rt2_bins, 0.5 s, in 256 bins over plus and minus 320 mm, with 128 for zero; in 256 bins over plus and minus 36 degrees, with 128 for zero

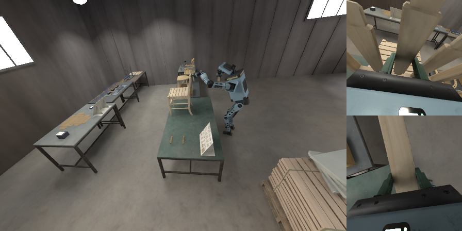R 424 -335 1076, 13 -36 -92, -94 -34 0, 56. L 744 324 1300, 84 41 -35, 43 -90 0, 45. Base. Camera -377 2408 2104, 51 -64 -57, -82 -55 -12

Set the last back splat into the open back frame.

0 128 128 128 128 128 128 147 129 129 126 128 128 130 173 128 128 128
